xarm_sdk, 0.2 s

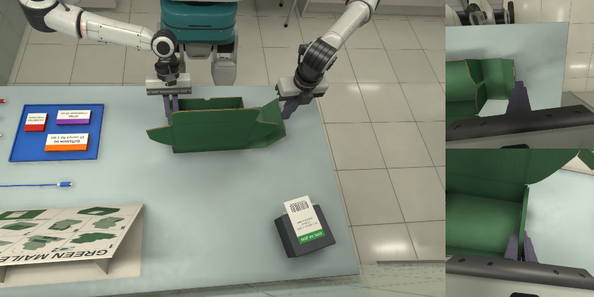R 490 -101 19, 43 1 -90, 3 -100 0, 9. L 503 262 82, 0 1 -100, -10 99 1, 0. Base. Camera 923 -36 781, -40 11 -91, 7 99 9
right.set_servo_cartesian([489.7, -101.3, 19.0, -180.0, -25.5, 1.6])
right.set_gripper_position(60)
left.set_servo_cartesian([502.7, 261.6, 82.4, 179.7, 0.0, -174.1])
left.set_gripper_position(0)
base.move(0.0, 0.0, 0.0)

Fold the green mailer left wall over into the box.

right.set_servo_cartesian([489.8, -100.6, 15.1, -180.0, -24.9, 1.7])
right.set_gripper_position(41)
left.set_servo_cartesian([503.0, 232.1, 106.4, 180.2, 0.1, -178.1])
left.set_gripper_position(266)
